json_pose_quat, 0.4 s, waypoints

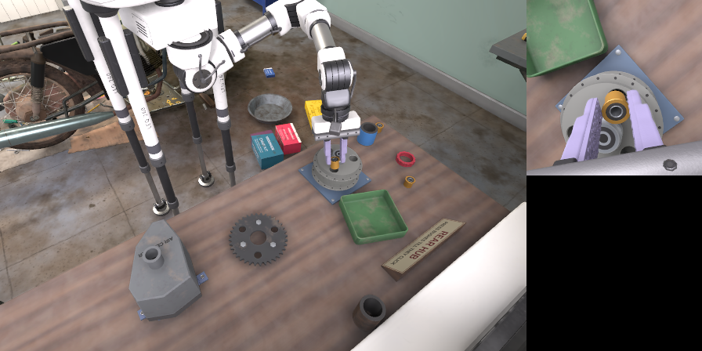R 703 117 122, 27 -7 -96, -60 -79 -11, 27. Base. Camera 1015 -418 740, -49 43 -76, 66 75 0
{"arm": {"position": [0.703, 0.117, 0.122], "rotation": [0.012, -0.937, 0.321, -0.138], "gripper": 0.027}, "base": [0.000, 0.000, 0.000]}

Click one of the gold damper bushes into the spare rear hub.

{"arm": {"position": [0.709, 0.114, 0.122], "rotation": [0.005, -0.946, 0.322, -0.026], "gripper": 0.018}}
